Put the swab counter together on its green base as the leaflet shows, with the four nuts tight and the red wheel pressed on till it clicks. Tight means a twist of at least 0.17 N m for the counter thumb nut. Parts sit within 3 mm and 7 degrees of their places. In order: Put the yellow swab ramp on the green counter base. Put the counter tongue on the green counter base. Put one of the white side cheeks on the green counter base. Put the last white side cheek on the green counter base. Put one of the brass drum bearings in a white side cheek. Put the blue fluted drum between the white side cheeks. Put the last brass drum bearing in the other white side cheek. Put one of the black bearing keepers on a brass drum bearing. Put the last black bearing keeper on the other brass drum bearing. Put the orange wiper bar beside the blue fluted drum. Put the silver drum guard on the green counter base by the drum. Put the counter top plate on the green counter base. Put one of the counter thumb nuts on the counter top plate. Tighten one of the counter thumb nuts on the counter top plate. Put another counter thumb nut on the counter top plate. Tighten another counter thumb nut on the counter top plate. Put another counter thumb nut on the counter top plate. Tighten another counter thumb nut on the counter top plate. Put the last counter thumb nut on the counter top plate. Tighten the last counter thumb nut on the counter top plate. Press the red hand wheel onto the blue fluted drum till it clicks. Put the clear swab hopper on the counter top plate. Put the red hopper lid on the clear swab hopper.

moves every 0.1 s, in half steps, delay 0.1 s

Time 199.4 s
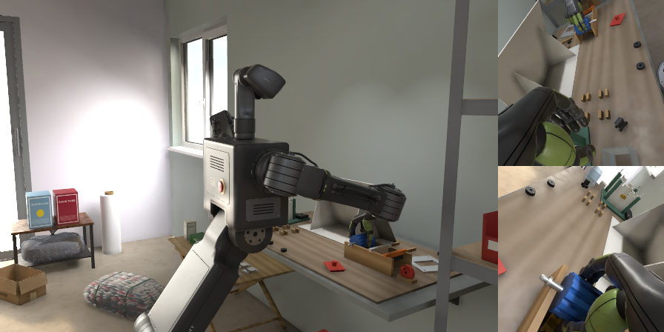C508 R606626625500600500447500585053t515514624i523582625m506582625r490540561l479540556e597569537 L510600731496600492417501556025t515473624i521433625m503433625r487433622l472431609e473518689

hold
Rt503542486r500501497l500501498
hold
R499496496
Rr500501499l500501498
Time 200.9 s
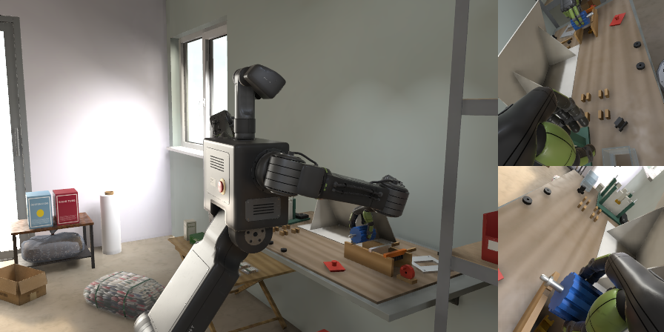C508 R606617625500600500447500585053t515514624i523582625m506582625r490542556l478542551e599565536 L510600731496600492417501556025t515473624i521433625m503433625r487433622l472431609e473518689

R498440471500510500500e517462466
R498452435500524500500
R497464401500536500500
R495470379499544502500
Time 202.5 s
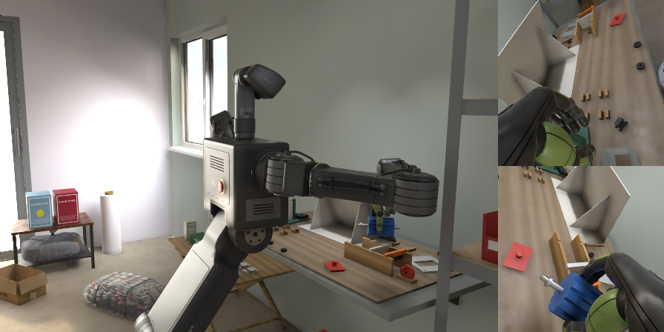C508 R603595569500600500519500598053t515514624i523582625m506582625r490542556l478542551e590548470 L510600731496600492417501556025t515473624i521433625m503433625r487433622l472431609e473519690

hold
hold
hold
R501498498
hold
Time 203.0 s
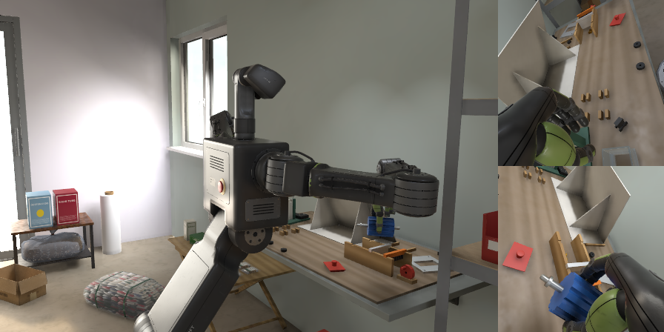C508 R603595569500600500519500598053t515514624i523582625m506582625r490542556l478542551e590548470 L510600731496600492417501556025t515473624i521433625m503433625r487433622l472431609e473519690

hold
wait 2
L503496499501498496500
L508494501503498491500
L515492501507496488500
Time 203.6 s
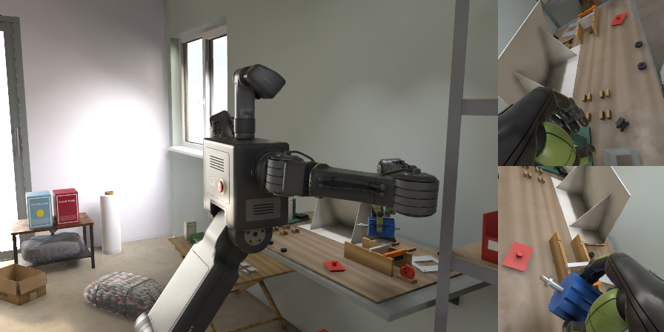C508 R603595569500600500519500598053t515514624i523582625m506582625r490542556l478542551e590548470 L510600731497600492417502556025t515473624i521433625m503433625r487433622l472431609e473519690

L520490503509492482500e484494496
L526488505511490476500e481494495
L529486508512488472500e477494494
L533482510513486471500
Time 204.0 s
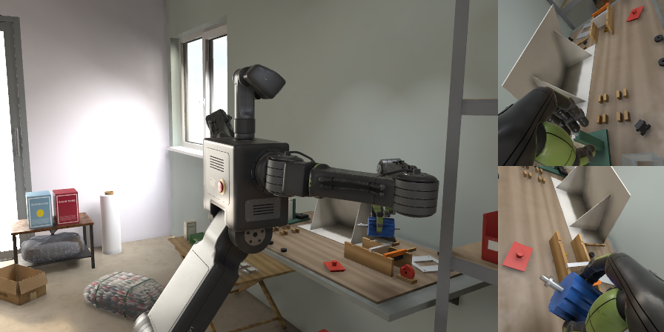C508 R603595569500600500519500598053t515514624i523582625m506582625r490542556l478542551e590548470 L516598733513599499415511551025t515473624i521433625m503433625r487433622l472431609e469517689

L536480511513482469500
L538476512514478467500
L538474512514476467500e461502490
L536474511513474469500e464502489
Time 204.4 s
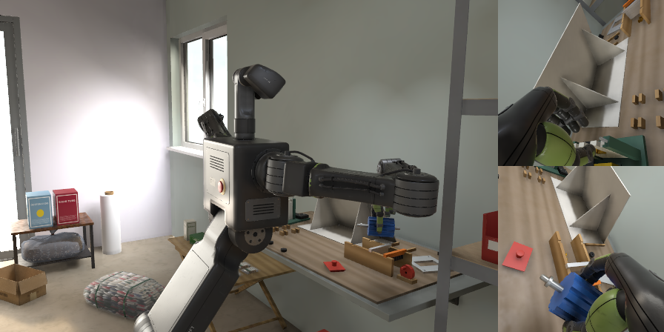C508 R603595569500600500519500598053t515514624i523582625m506582625r490542556l478542551e590548470 L525594737535593512413527541025t515473624i521433625m503433625r487433622l472431609e461517687

L535476508511472470500
L535478504508470473500
L532480501504470476500
L530486494500470481500
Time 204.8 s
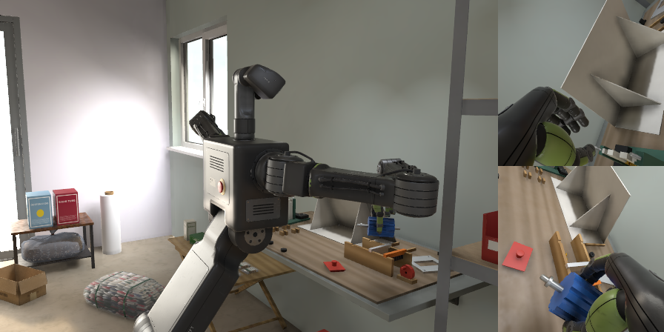C508 R603595569500600500519500598053t515514624i523582625m506582625r490542556l478542551e590548470 L534589739549583528413543525025t515473624i521433625m503433625r487433622l472431609e453519685

L529492485495472483500
L528496474491476488500e466530494
L529500466489480494500
L531502456488484498500
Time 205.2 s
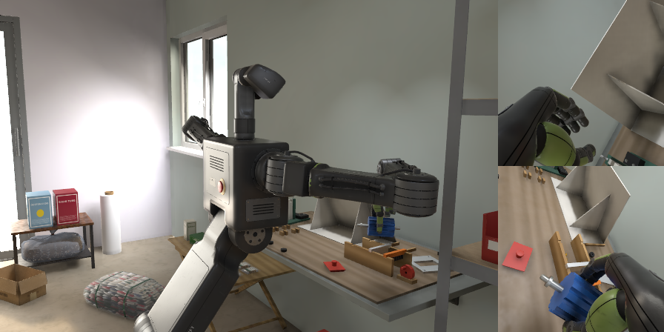C508 R603595569500600500519500598053t515514624i523582625m506582625r490542556l478542551e590548470 L540588736552578535415553506025t515473624i521433625m503433625r487433622l472431609e446524683

L530506447487488500500
L531506439484494503500
L528506434485500505500
L525504430487502508500
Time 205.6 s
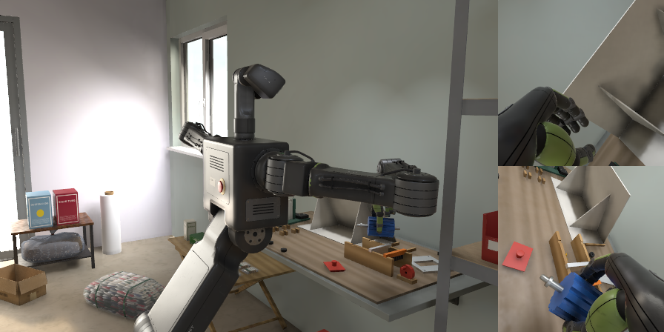C508 R603595569500600500519500598053t515514624i523582625m506582625r490542556l478542551e590548470 L547590725548582530415552493025t515473624i521433625m503433625r487433622l472431609e442530683

L523502430487506508500
L519502435489508507500e499518502
L515502440489508507500e499518502
L513498445492508505500e499516502
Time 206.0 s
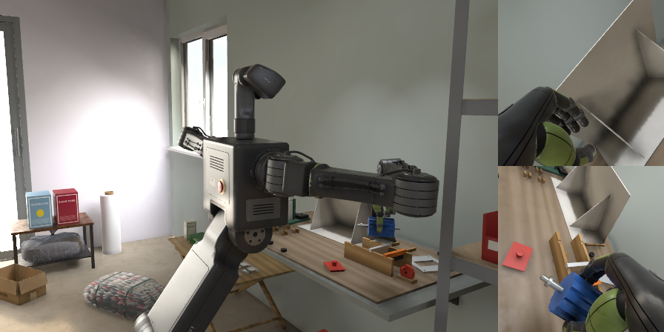C508 R603595569500600500519500598053t515514624i523582625m506582625r490542556l478542551e590548470 L551592712544587521412547492025t515473624i521433625m503433625r487433622l472431609e440535683

L508498454494508504500e497510501
L504498465497506503500
L504496478497504503500
hold
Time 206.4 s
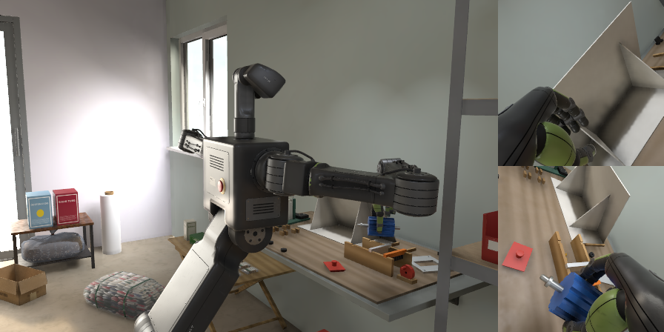C508 R603595569500600500519500598053t515514624i523582625m506582625r490542556l478542551e590548470 L553592703542589515410544494025t515473624i521433625m503433625r487433622l472431609e440537683

hold
hold
L499498497
L501498492
L506498483497504501500
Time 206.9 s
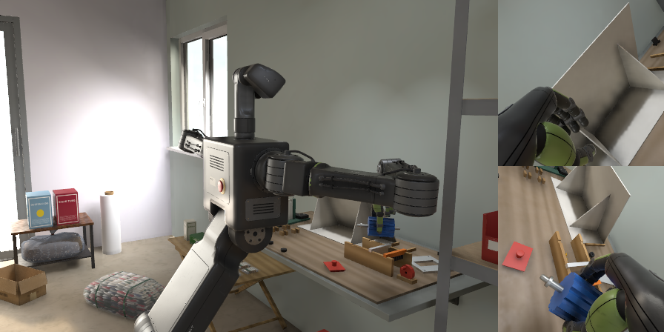C508 R603595569500600500519500598053t515514624i523582625m506582625r490542556l478542551e590548470 L553592703542590514410543494025t515473624i521433625m503433625r487433622l472431609e441537684

L511500470495508502500e509514505
L517502457494510506500e514522509
L521500442493514508500e517526512
L524496428492520510500e524524515
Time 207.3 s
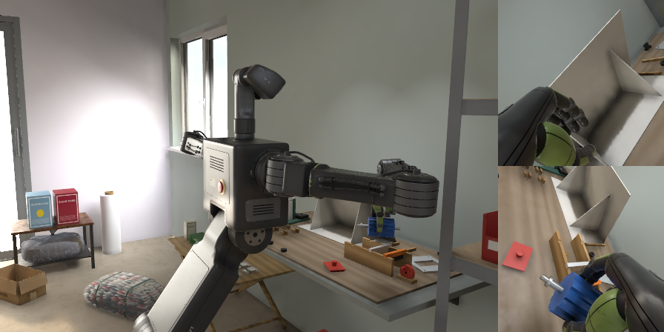C508 R603595569500600500519500598053t515514624i523582625m506582625r490542556l478542551e590548470 L556593697540591510409541497025t515473624i521433625m503433625r487433622l472431609e442540685

L524494415491526512500e531520515
L522490404493530514500e536518517
L516484397496536516500
L506480394501542515500
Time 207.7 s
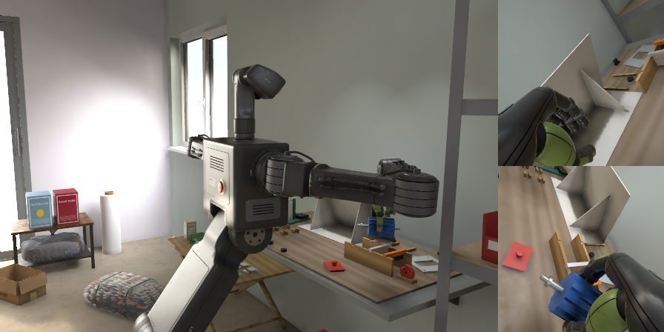C508 R603595569500600500519500598053t515514624i523582625m506582625r490542556l478542551e590548470 L561592679533594498406533511025t515473624i521433625m503433625r487433622l472431609e449544688

L497478397503544516500
L487476402507546517500
L477476411508546518500
L470478423511544517500
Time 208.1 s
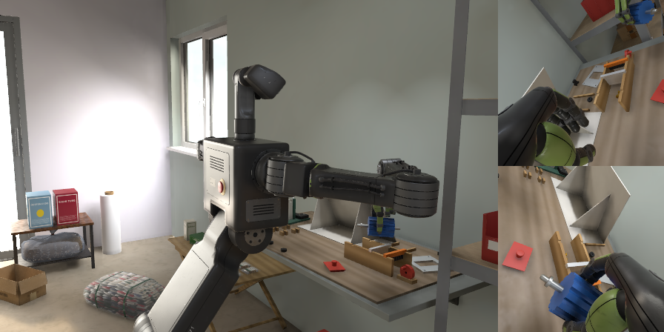C508 R603595569500600500519500598053t515514624i523582625m506582625r490542556l478542551e590548470 L561588657519598492411521541025t515473624i521433625m503433625r487433622l472431609e459547691

L465480437512540515500
L464484451512534515500
L467486463510528512500
Re502500501 L473490473509522510500e513420500
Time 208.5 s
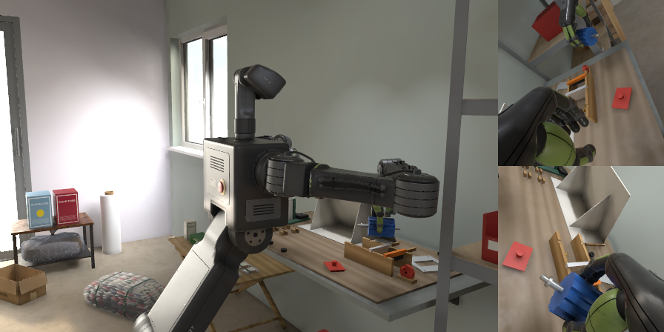C508 R603595569500600500519500598053t515514624i523582625m506582625r490542556l478542551e590548470 L554585644505600496426506567025t515473624i521433625m503433625r487433622l472431609e467549693

L481492482506516506500e503416499
hold
L488498498
Rt502542486r499501500
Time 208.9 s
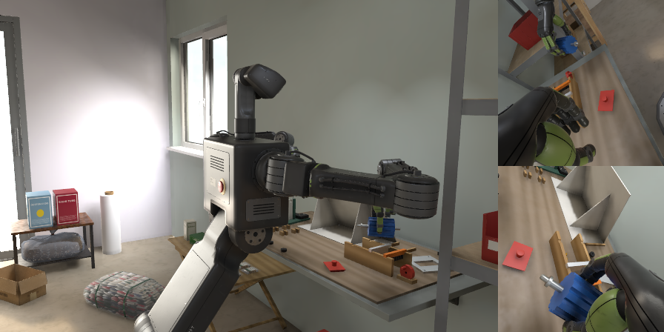C508 R603595568500600500519500598053t515514624i523582625m506582625r490542556l478542551e590549470 L550584640500600500434500575025t515473624i521433625m503433625r487433622l472431609e470540694

hold
hold
hold
hold
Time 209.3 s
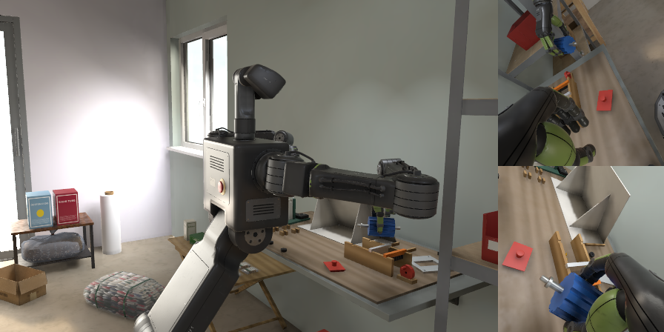C508 R603595569500600500519500598053t513514624i523582625m506582625r490543556l478542551e590549470 L550583640500600500434500575025t515473624i521433625m503433625r487433622l472431609e469538693

L496498499
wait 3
Lt500501500i499498500
Rt505542487 Lt500508502i499490502m501506496r500504498l501501500
Lt500522502i497476502m502521478r501518486l503512496
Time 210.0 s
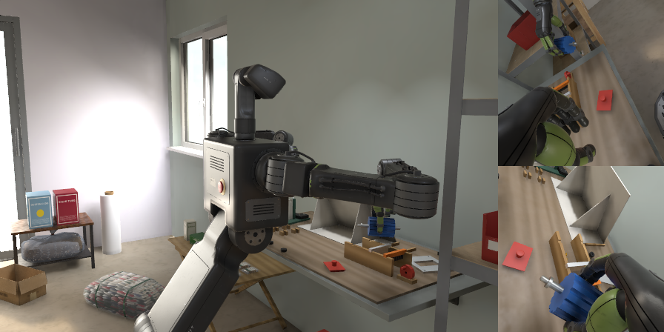C508 R603595569500600500519500598053t513514624i523582625m506582625r490543556l478542551e590549470 L550583640500600500434500575025t515473624i521433625m503433625r487433622l472431609e469538693

Lt500532500i495470500m502524460r502527467l506526482
Lt500531497i495472496m503514458r502521456l507529463
Lm501502474r502509463l505517460
Lm500500488r501501477l502505472
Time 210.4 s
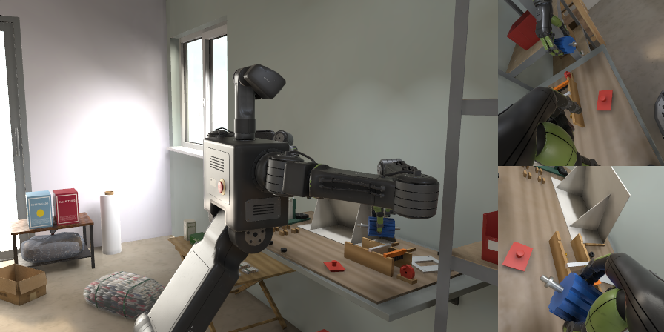C508 R603595569500600500519500598053t514514624i523582625m506582625r490543556l478542551e590549470 L550583640500600500434500575059t515503625i516402626m506457587r489459590l478457591e469538693

Lm500500495l500500485
Lr500499496
L506502496500502500500t501490501i500509500r500500498l500499496
L522510491500504500500t501489501i500511500
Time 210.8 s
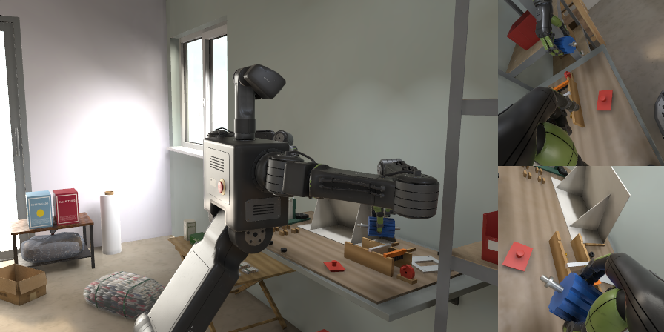C508 R603595569500600500519500598053t514514624i523582625m506582625r490543556l478542551e590549470 L550583640500600500434500575069t515512623i515399625m506456575r490460567l479462561e469538693

L545518482498508499500t500485501
L569528474498514499500t500488500i500510499
L586536467496516499500t500487500i500512500
L596542462496518499500t500487500i500513500
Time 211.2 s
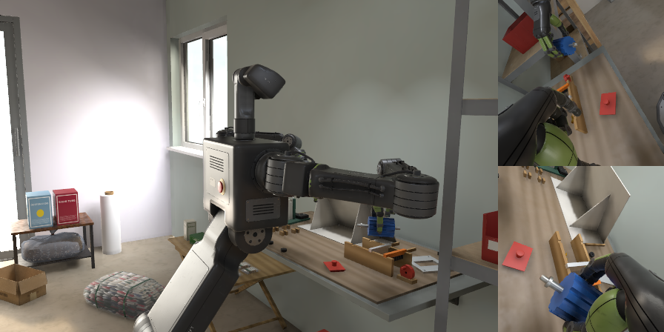C508 R603595569500600500519500598053t514514624i523582625m506582625r490543556l478542551e590549470 L559588637500600499439501579048t515497624i515411625m506456574r490460566l479461559e481537694

L599544461497520497500t500488500i500511500
R496496499 L602544460497520497500t500491500i500505500e617516470
L602542460495518496500t500499500i500503500
L603542461495518496500t501487498i502516497m500500498r500499498l500500499
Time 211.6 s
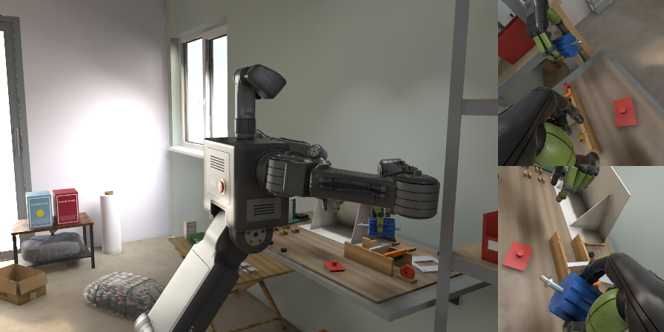C508 R603595569500600500519500598053t514514624i523582625m506582625r490543556l478542551e590549470 L580598629500600497451503587026t515482624i515425625m506456574r490460566l479461559e507539690

L598540463495518496500t500499500i500502500m500501500r500499500l500501500
L589538466497518497500t501485497i501514497m500500498r500499499l500500499
L571530474497514497500t499504501i498492502m500500501r500500501l500500501
L548520483499510497500i499494501e547522457
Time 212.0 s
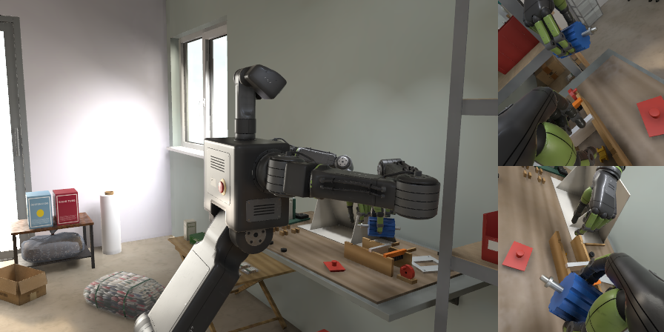C508 R603595568500600500519500598053t514514624i523582625m506582625r490543556l478542551e590549470 L601607621500600494463506593016t516476624i516433624m506457574r490459565l479461559e528548678

L527510491e527510473
L508502496499502497500e512502490
Re502500505 L498500499i500499500
hold
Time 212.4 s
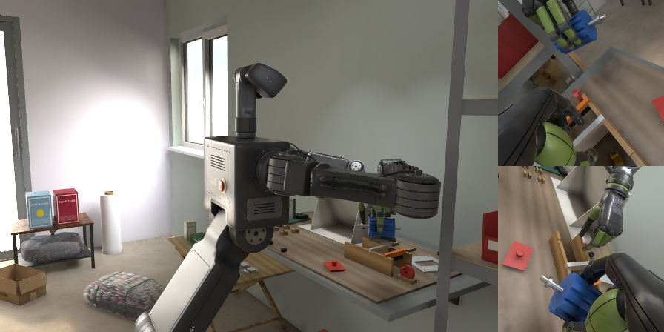C508 R603595568500600500519500598053t514514624i523582625m506582625r490543556l478542551e590549470 L609611618501600493467507594022t515479625i515427625m506456574r490460566l479461560e535551672

hold
hold
hold
L497498501
